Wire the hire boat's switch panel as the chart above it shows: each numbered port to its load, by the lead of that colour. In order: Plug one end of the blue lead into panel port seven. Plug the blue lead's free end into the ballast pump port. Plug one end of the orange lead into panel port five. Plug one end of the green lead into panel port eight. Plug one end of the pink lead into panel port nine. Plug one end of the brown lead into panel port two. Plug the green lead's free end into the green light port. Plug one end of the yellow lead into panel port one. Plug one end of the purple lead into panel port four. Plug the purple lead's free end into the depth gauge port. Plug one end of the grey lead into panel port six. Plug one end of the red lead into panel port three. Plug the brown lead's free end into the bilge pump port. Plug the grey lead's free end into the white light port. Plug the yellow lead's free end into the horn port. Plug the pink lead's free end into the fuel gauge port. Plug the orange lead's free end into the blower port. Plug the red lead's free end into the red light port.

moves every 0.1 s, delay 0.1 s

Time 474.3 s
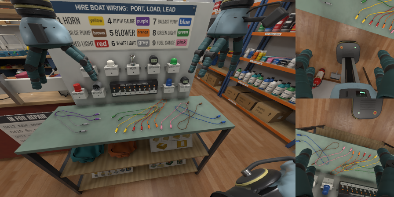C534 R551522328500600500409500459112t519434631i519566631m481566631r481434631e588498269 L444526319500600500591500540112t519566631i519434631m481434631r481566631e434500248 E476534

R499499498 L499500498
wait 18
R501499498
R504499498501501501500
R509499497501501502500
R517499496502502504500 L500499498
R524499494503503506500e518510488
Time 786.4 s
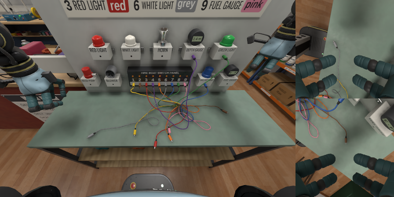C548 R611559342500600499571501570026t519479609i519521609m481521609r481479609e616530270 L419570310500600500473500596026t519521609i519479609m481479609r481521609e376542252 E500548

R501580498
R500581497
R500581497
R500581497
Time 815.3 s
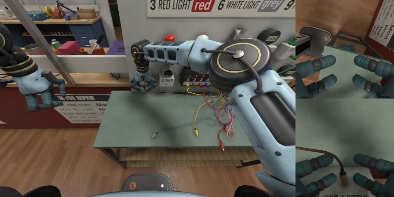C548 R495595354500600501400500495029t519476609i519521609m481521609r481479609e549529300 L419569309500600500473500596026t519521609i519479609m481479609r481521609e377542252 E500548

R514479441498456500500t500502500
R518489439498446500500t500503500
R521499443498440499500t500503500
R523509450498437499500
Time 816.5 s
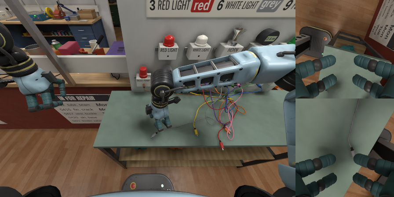C548 R512601309500600501539500408025t518480609i519521609m481521609r481479609e583524295 L419569310500600500473500596026t519521609i519479609m481479609r481521609e376542253 E500548

R505555488499482500500
R502548494
R501535497
R501518499
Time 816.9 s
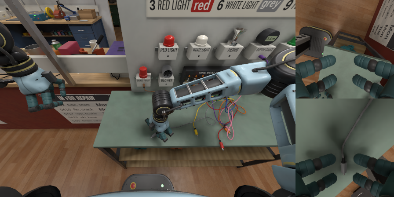C548 R513619304501600499565499424025t518480609i519521609m481521609r481479609e583532299 L419570310500600500473500596026t519521609i519479609m481479609r481521609e376542252 E500548

hold
hold
R501500499
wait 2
R500504500
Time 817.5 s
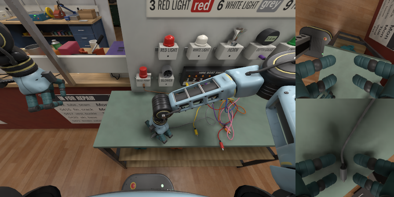C548 R514623304501600500565499424025t518480609i519521609m481521609r481479609e582534300 L419570309500600500473500596026t519521609i519479609m481479609r481521609e376542252 E500548

R500509500501499501500
R500513501e497503502
R501513501
R501509500
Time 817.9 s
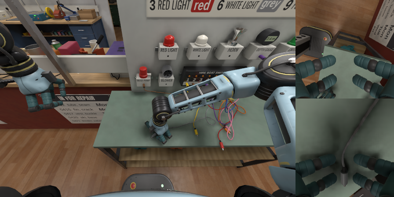C548 R513626304500600500565500424025t518480609i519521609m481521609r481479609e581535300 L419569309500600500473500596026t519521609i519479609m481479609r481521609e376542252 E500548

hold
R501504499
hold
Rt500499501i500501501m500500501
hold
Rt500504501i500496501m500496501r500504501
R502503499499499500500
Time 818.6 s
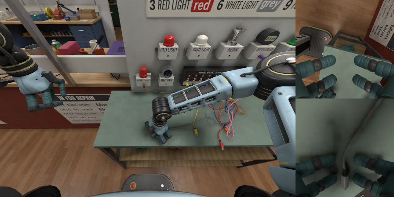C548 R513626305500600501565501424024t518480608i519520608m481520608r481480608e580535301 L419569310500600500473500596026t519521609i519479609m481479609r481521609e376542253 E500548

Rt501504501i500496501m500496501r500504501
Rt501504501i500496501m500496501r500504501
Rt500504501i500496501m500496501r500504501
Rt500504501i500496501m500496501r500504501
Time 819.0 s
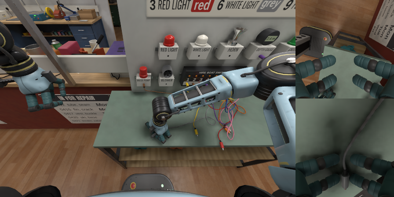C548 R513626305500600500566500425013t519486608i519515608m481515609r481485609e581535301 L419569310500600500473500596026t519521609i519479609m481479609r481521609e376542253 E500548

Rt500504501i500496501m500496501r500504501
Rt500504501i500496501m500501501r500499501
Rt500505500i500495500
R502504499t500505500i500495500m500501500
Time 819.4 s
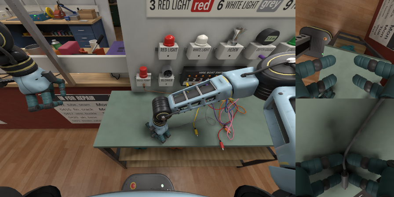C548 R513626305500600500566500425003t519491609i519510609m481513609r481487609e581535301 L419569310500600500473500596026t519521609i519479609m481479609r481521609e376542253 E500548

Rt500505500i500495500
hold
Rt500501500i500498499m500498499r500502499
R502503499t500504497i500493495m500492496r500508496
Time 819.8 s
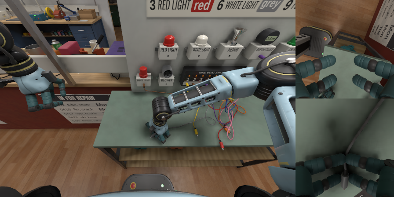C548 R513626305500600500566500425000t519495609i519508609m481514609r481487609e581535301 L419569310500600500473500596026t519521609i519479609m481479609r481521609e376542253 E500548

R502495499t500506494i500489491m500488492r500512492
R502483499t500507495i500488491m500488492r500512492
R501464499
R501445499500501500500t500507495
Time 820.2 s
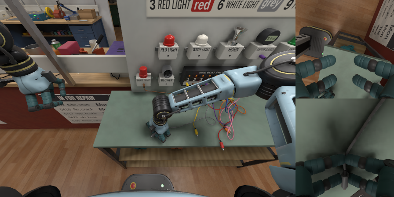C548 R514623305500600500566500425000t519495608i519507608m481512608r481489608e581534300 L419569310500600500473500596026t519521609i519479609m481479609r481521609e376542252 E500548

R508435503500508500500
R519433509499519500500
R533437517499533500500e535477472
R544442523499545500500e538480468
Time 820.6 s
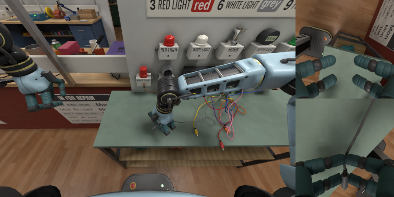C548 R517602307499600500556501417000t519495608i519507608m481511608r481489608e588526295 L419569310500600500473500596026t519521609i519479609m481479609r481521609e377542253 E500548

R550445527499553500500r500511492e536484466
R552447528499556500500e532488467
R551447529499558500500e525490470
R549447529499558500500e519490474
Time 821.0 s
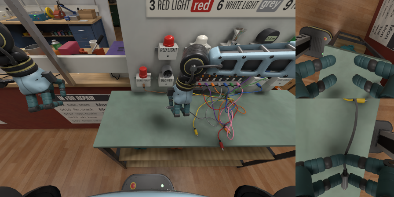C548 R533584316498600500499500400000t519495609i519507608m481511608r481489608e601521283 L419569310500600500473500596026t519521609i519479609m481479609r481521609e376542252 E500548

R548448530500558500500e512490479
R547448531500558500500e506488483
R546448531500558499500
R544448532500558499500
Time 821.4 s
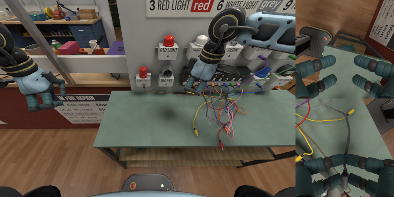C548 R549567327497600501437499423000t519494609i519507608m481511608r481489608e606518275 L419570310500600500473500596026t519521609i519479609m481479609r481521609e376542252 E500548

R537457534500554499500
R528472535500548499500
R516490537501539499500
R507505537501531499500
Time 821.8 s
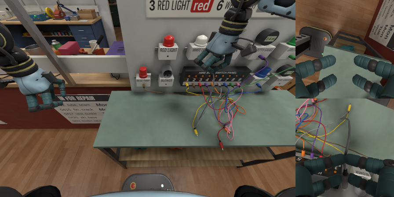C548 R560554337498600501405498467000t519494609i519507608m481511608r481489608e604514274 L419570310500600500473500596026t519521609i519479609m481479609r481521609e376542253 E500548

R501511533501522499500
R500510525501513499500
R500506516
R500502508
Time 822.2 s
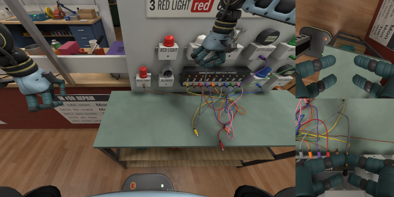C548 R561556349499600502400499497000t519495609i519507608m481511608r481489608e597513280 L419570309500600500473500596026t519521609i519479609m481479609r481521609e376542252 E500548

hold
hold
hold
R501499501
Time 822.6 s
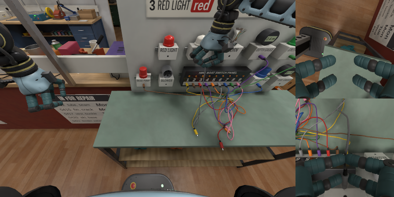C548 R561557351500600502400500498000t519495609i519507608m481512608r481489608e596514282 L419570309500600500473500596026t519521609i519479609m481479609r481521609e376542252 E500548

R501499504500499500500
R500499507500498500500
R500499510500498500500
R500499509500498500500
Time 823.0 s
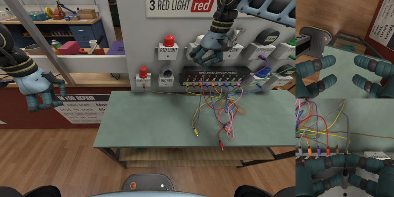C548 R561556353500600502400500497000t519495609i519507608m481512608r481489608e595514283 L419570309500600500473500596026t519521609i519479609m481479609r481521609e376542252 E500548

R500499506
hold
hold
R501499499
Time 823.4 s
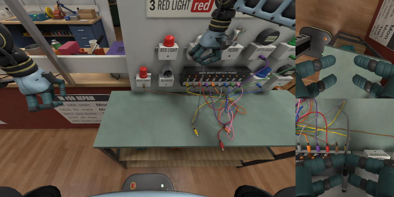C548 R561556355500600502400500495000t519495609i519507608m481512608r481489608e593514285 L419570309500600500473500596026t519521609i519479609m481479609r481521609e376542252 E500548

hold
hold
hold
R501500500
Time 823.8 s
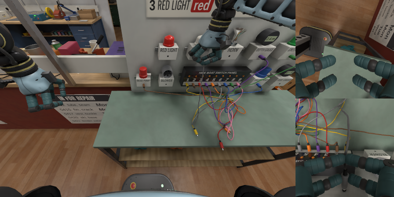C548 R561556355500600502400500495000t519495609i519507608m481512608r481489608e592514285 L419570309500600500473500596026t519521609i519479609m481479609r481521609e376542252 E500548

R501500501
R501500502
R500500503
hold
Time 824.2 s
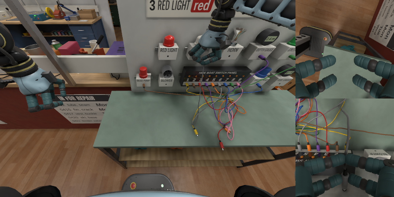C548 R561556356500600502400500495000t519494609i519507608m481512608r481489608e592514285 L419570309500600500473500596026t519521609i519479609m481479609r481521609e376542252 E500548

hold
hold
hold
hold
hold
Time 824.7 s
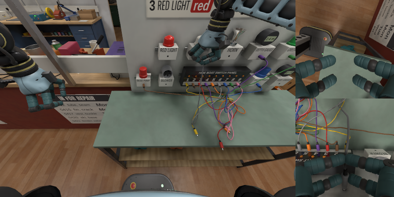C548 R561556356500600502400500495000t519494609i519507608m481512608r481489608e591515286 L419570310500600500473500596026t519521609i519479609m481479609r481521609e376542253 E500548

R501500501500500499500t500510491i500485486m500484487r500515487
Rt500511490i500484485m500483486r500516486
hold
R500499501i500484485r500516486
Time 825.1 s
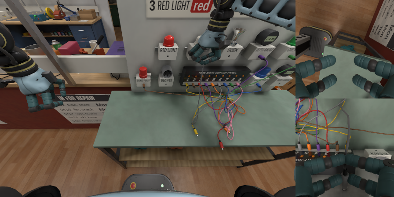C548 R561556357500600503400500495000t519495608i519507608m481511608r481489608e591515286 L419570310500600500473500596026t519521609i519479609m481479609r481521609e376542253 E500548

hold
R500500502
hold
R501500503
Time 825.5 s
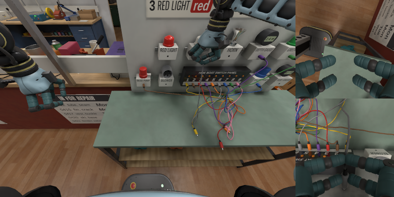C548 R561556357501600503400501495000t519495608i519506608m481511608r481489608e591515287 L419570310500600500473500596026t519521609i519479609m481479609r481521609e376542253 E500548

R501500503
R500500505
R500501508
R500501511
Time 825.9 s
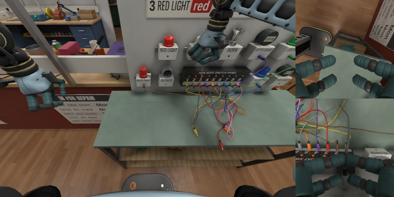C548 R561556358501600503400501495000t519495608i519506608m481511608r481489608e590515288 L419570310500600500473500596026t519521609i519479609m481479609r481521609e376542253 E500548

R500502513
R500502512500500500500
hold
R500502507
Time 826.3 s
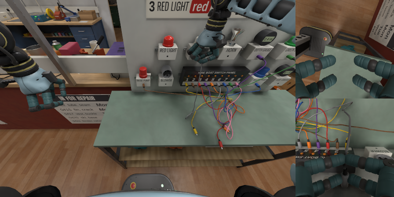C548 R561556361501600503400501495000t519495608i519506608m481511608r481489608e588516290 L419569310500600501473499596026t519521609i519479609m481479609r481521609e376542255 E500548

R500502503
R500501500
R500501498
hold
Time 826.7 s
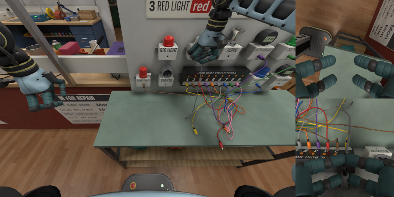C548 R561556359500600504400501495000t519495608i519506608m481511608r481489608e589515288 L419570310500600500473500596026t519521609i519479609m481479609r481521609e376542254 E500548

hold
R500500499
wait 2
Rt500509491i500486487m500485488r500515488
R500500500t500501496i500495494m500493494r500506494
R500500501t500490500i500508500m500504500r500496500
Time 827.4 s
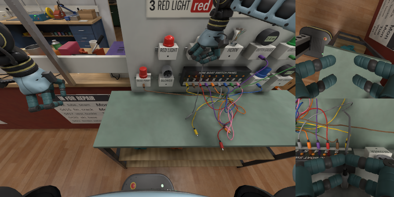C548 R561556358501600503400501496000t519495608i519506608m481511608r481489608e590515287 L419570310500600500473500596026t519521609i519479609m481479609r481521609e376542253 E500548

Rt500487501i500513501m500508501r500492501
R500500501t500487502i500514503m500509502r500492502
Rt500493501i500508502m500507501r500493502
R500494497500499500500m500503501r500497501
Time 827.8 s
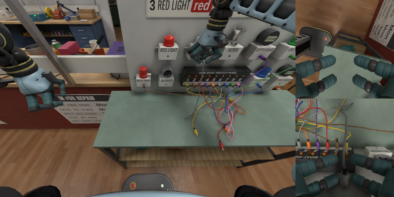C548 R561556359501600503400501495020t519481609i519517609m481518609r481482609e590515287 L419570309500600500473500596026t519521609i519479609m481479609r481521609e376542252 E500548

R500488492500498500500t500501500e498493495
R499482480500491500500t500501500m500499500r500501500
R498478467499482500500
R495478451498469500500
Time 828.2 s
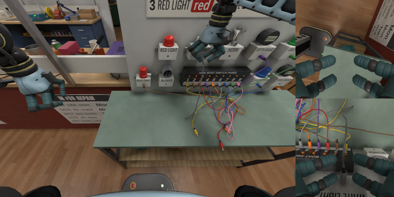C548 R560552355501600503401501490022t519481609i519519609m481520609r481480609e590513285 L419570309500600500473500596026t519521609i519479609m481479609r481521609e376542252 E500548

R491481440497458500500
R484491439497448500500
R478502444497442500500
R471512452498437500500
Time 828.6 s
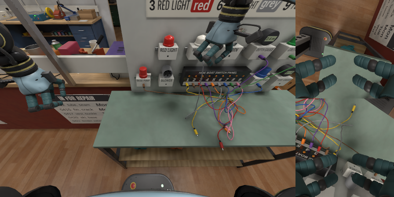C548 R556547337500600501417501444022t519481609i519519609m481519609r481481609e599511277 L419569309500600500473500596026t519521609i519479609m481479609r481521609e376542253 E500548

R466518457498434500500e508507498
R462522460498433501500e503506503
R460523461499433501500
R457523462499433501500
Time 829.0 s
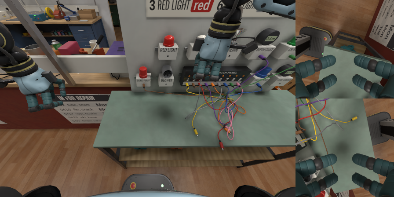C548 R545553322501600500479500402022t519481609i519519609m481519609r481481609e603513275 L419570310500600500473500596026t519521609i519479609m481479609r481521609e376542253 E500548

R455523462499432501500
R453523462499432501500e484504519
R451523461499432501500e479503521
R450523459499433501500e474502522
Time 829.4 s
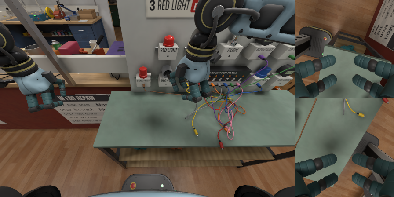C548 R531560311501600500547500412022t519481609i519519609m481519609r481481609e600515280 L419570310500600500473500596026t519521609i519479609m481479609r481521609e376542253 E500548

R451522460499436502500e470503524
R459518465499447502500
R470513473499461502500
R483508484499477502500
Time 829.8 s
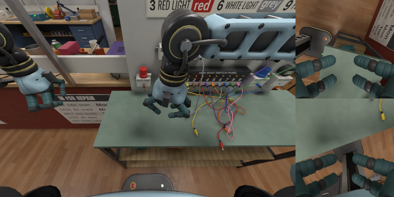C548 R514568298501600500596499472022t519481609i519519609m481519609r481481609e591515287 L419570310500600500473500596026t519521609i519479609m481479609r481521609e376542253 E500548

hold
R499501497
hold
hold
